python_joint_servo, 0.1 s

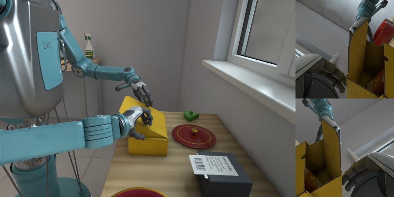R joints -1 35 -10 105 96 -33 -84, 460 -193 826, 54 35 -77, 38 71 59, 38, tips 15 21 125, 22 74 126, 4 73 125. L joints 25 19 -32 87 89 -43 -83, 499 11 826, 37 -52 -77, -10 80 -59, 37, tips 16 -21 125, 21 -73 126, 5 -72 126. Torso joints 301. Base. Camera 377 -707 1134, 16 92 -35, 99 -15 4
right.servo_j([-0.022, 0.607, -0.168, 1.837, 1.684, -0.581, -1.462])
right.gripper.move(0.038)
right.move_thumb(0.015, 0.021, 0.125)
right.move_index(0.022, 0.074, 0.126)
right.move_middle(0.004, 0.073, 0.125)
left.servo_j([0.441, 0.330, -0.555, 1.517, 1.557, -0.750, -1.456])
left.gripper.move(0.037)
left.move_thumb(0.016, -0.021, 0.125)
left.move_index(0.021, -0.073, 0.126)
left.move_middle(0.005, -0.072, 0.126)
torso.move(0.301)
base.move(0.000, 0.000, 0.000)

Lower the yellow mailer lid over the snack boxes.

right.servo_j([0.024, 0.696, -0.260, 1.867, 1.547, -0.572, -1.343])
right.gripper.move(0.036)
right.move_index(0.021, 0.070, 0.124)
left.servo_j([0.488, 0.357, -0.616, 1.531, 1.461, -0.786, -1.403])
left.gripper.move(0.036)
left.move_thumb(0.015, -0.020, 0.125)
left.move_index(0.021, -0.071, 0.125)
